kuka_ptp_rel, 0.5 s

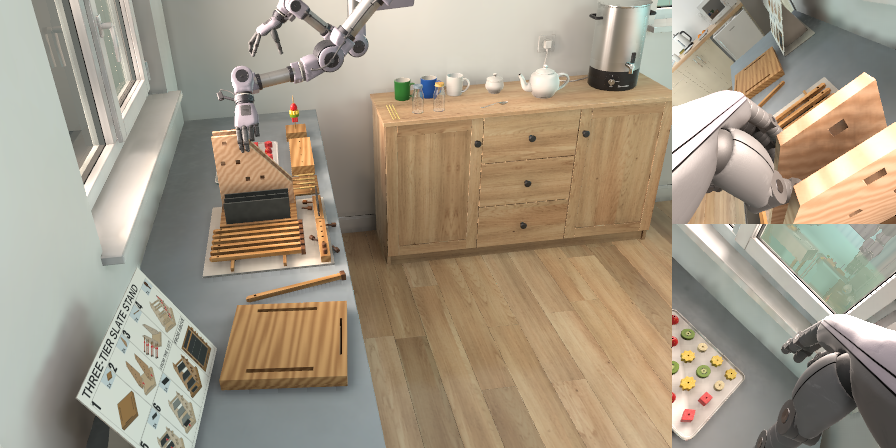R joints -6 1 139 0 -91 0, 401 -276 396, 8 -2 -100, 100 0 8, 96, tips 15 -12 123, 26 105 124, 5 106 125, -16 106 122, -40 102 103. L joints 37 -3 47 -40 -80 87, 614 339 259, 0 0 -100, -19 -98 0, 24, tips 15 -27 125, 22 -67 125, 5 -66 125, -11 -40 66, -27 -38 60. Torso joints 697. Base. Camera 840 2337 1083, -22 -84 -50, -96 28 -6

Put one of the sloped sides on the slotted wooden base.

L: PTP_REL {A1 0.01, A2 -0.09, A3 -0.03, A4 -0.06, A5 -0.02, A6 0.06}
L: GRIP(13.2)
L: SET_thumb({thumb_x 0.0, thumb_y -7.2, thumb_z 0.1})
L: SET_index({index_x 0.1, index_y 4.7, index_z 0.1})
L: SET_middle({middle_x 0.0, middle_y 5.0, middle_z 0.1})
